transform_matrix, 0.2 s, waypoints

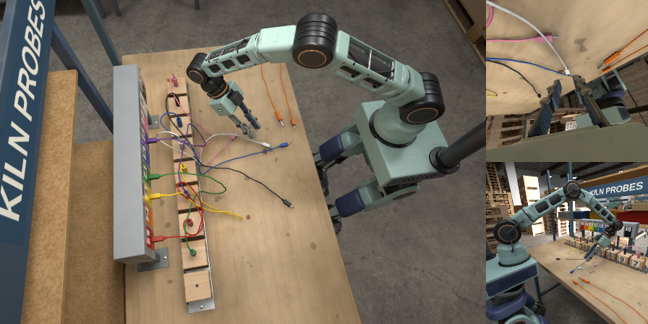R 450 -121 86, -54 36 -76, -56 -83 0, 30. Base. Camera 615 405 1008, -11 -40 -91, -98 17 4
matrix: 0.631 -0.560 -0.537 0.450 -0.427 -0.829 0.362 -0.121 -0.647 0.001 -0.762 0.086; gripper: 0.030
base: 0.000 0.000 0.000

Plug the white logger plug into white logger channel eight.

matrix: 0.650 -0.526 -0.549 0.447 -0.403 -0.851 0.338 -0.122 -0.645 0.002 -0.764 0.069
